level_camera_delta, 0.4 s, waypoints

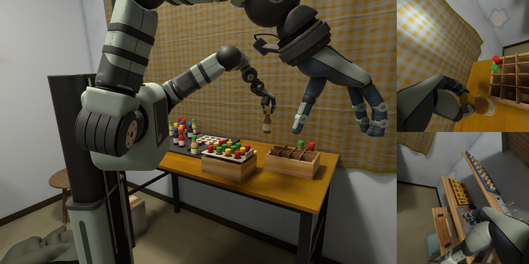R 194 93 332, 0 100 0, 100 0 -10, 81, tips 13 -10 103, 18 89 104, 3 90 105, -11 90 102. L 326 217 1105, 0 100 -1, -94 -1 -34, 20, tips 12 -23 104, 20 -56 105, 5 -56 105, -9 -36 47. Base. Camera 472, -1 27 96, 100 4 0

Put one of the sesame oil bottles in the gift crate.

R500500500500500500500 L597502455500521499486t501487496i499507498m500506498r500500501 B500500500
